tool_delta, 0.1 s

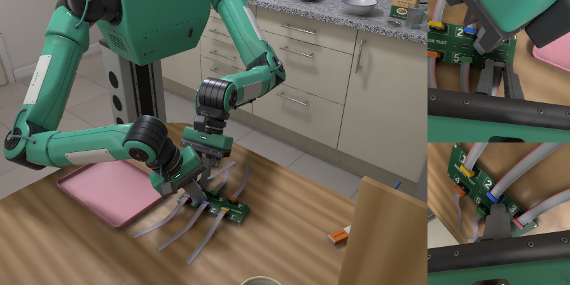R -41 633 719, 48 86 15, -81 50 -29, 0. L -49 625 764, -24 86 -45, -88 1 47, 16. Camera 1502, -1 56 83, 100 2 0

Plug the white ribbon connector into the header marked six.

R499507512498499501501 L497499507500498500484
